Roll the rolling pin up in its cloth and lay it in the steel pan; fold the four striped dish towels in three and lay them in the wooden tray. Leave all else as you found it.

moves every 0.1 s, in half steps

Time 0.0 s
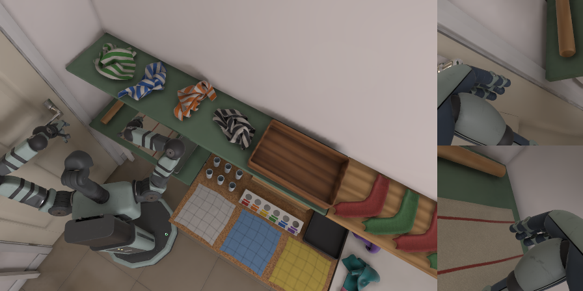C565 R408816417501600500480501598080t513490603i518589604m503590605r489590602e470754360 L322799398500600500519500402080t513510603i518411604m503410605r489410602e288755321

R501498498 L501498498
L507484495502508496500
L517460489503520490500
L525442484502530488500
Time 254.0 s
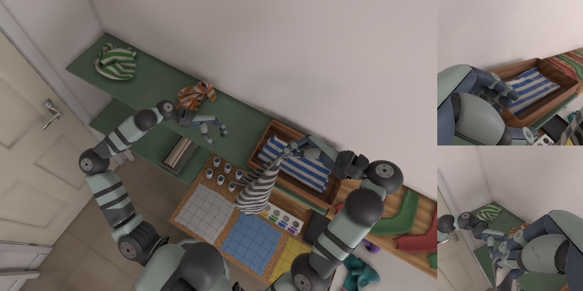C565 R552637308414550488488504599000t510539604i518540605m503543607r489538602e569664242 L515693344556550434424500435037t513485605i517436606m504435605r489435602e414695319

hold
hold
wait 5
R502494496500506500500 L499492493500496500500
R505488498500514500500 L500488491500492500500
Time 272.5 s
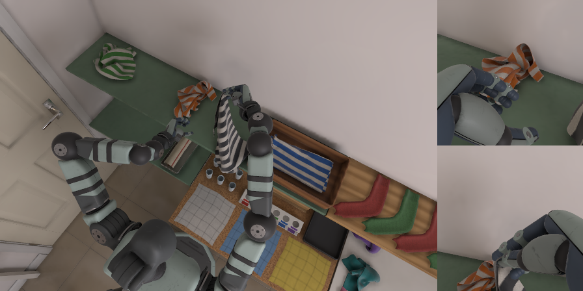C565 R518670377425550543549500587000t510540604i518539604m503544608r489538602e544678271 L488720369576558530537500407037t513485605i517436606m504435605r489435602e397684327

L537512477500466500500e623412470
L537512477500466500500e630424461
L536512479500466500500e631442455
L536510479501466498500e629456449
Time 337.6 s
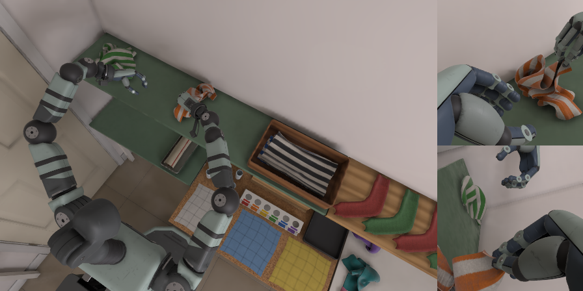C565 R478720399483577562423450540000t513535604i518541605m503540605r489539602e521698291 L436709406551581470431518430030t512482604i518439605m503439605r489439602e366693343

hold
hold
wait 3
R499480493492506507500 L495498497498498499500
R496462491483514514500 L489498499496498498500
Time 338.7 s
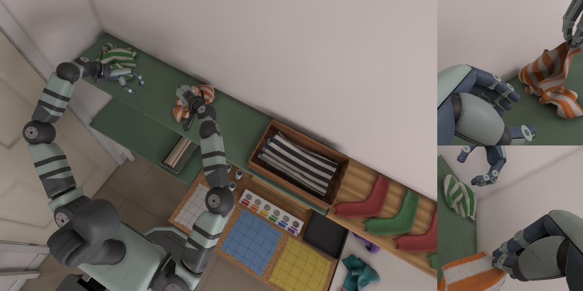C565 R476709398480584551437449559000t513536604i518541605m503540605r489539602e517691290 L433709407554578468433516427030t512482604i518439605m503439605r489439602e365693343

R499456490479518518500 L491498500494498499500
R497456489480516516500 L491498500495496497500
R495456488480516516500 L488498501495496497500e510506507
R493458487481516519500 L487500500495496497500
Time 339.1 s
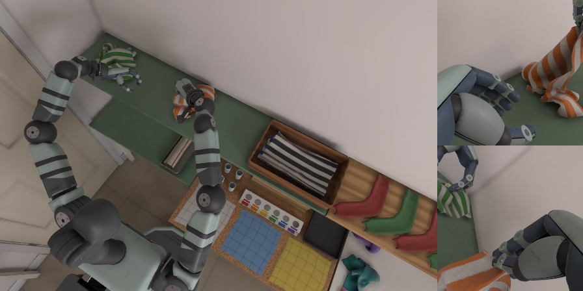C565 R476700396474588540451452573000t513536604i518541605m503540605r489539602e510687290 L431709408556576466436514425030t512482604i518439605m503439605r489439602e365694343

R493462487481516522500e452498513 L488500501496498498500
R495464488481514522500 L488498501496498498500
R493466487481514522500 L491498500495498497500
R494466486483514523500 L489498499495496497500
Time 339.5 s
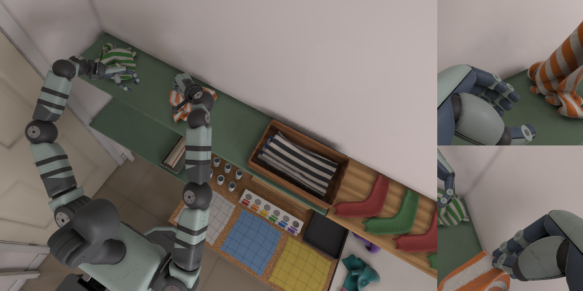C565 R474692395464588531467457584000t513536604i518541605m503540605r490539602e499686293 L428709409558573464437512423030t512482604i518439605m503439605r489439602e366694343

R492466485483514523500e466506509 L489500499495496497500
R492464485482514525500e470508509 L489498499495496497500
R492466485483514523500e476512510 L489500499495498497500
R492468485483516523500 L488498501495498497500
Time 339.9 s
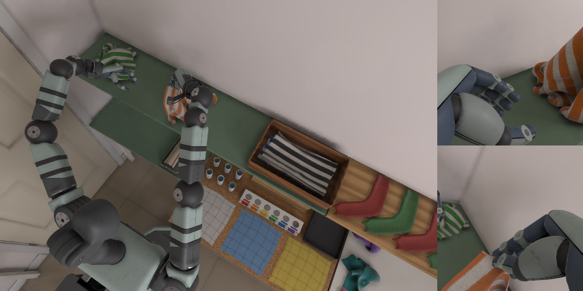C565 R471684393451584524485465593000t513536604i518541605m503540605r490538602e493687294 L425709410561570463439510421030t512482604i518439605m503439605r489439602e366694344

R491472486485516524500 L490500501495496497500
R492476489487516525500e509490491 L491498500495496497500
R492478489489518526500e515480485 L489500499495498497500
R493476487490520527500e513476484 L489498499496498498500
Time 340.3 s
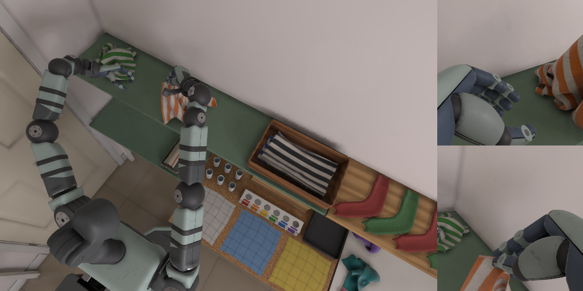C565 R469678393440577523503474596000t513536604i518541605m503540605r490538602e494684292 L423709411563567461441508419030t512482604i518439605m503439605r489439602e367694344

R491478486490520527500e509480487 L489498499496496498500
R491478488490518527500e503486490 L489498499494496499500
R491478491489518526500e498492495 L488500498494498499500
R491480491489518524500e496494495 L491500500496498498500
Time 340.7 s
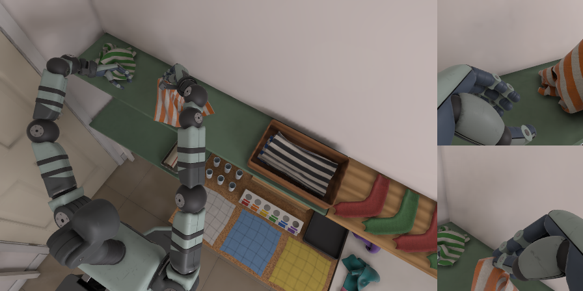C565 R467673392430566526521484596000t513536604i518541605m503540605r490538602e495680289 L420709412564565460443505418030t512482604i518439605m503439605r489439602e367694344

R496488491494512515500e496498498 L494500499
Re496502503 L498498495498498499500
hold
hold
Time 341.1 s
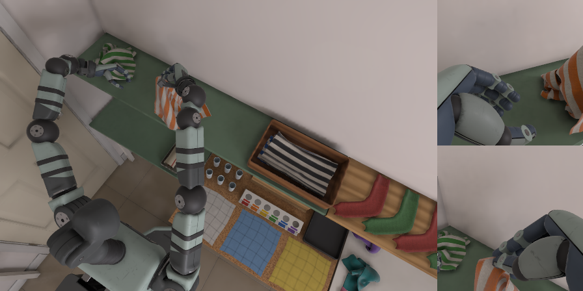C565 R466672392428564528525486596000t513536604i518541605m503540605r490538602e495679288 L419709412565564460444505417030t512482604i518439605m503439605r489439602e367694344

hold
hold
R499502493 L505500496
R500504491 L506498494
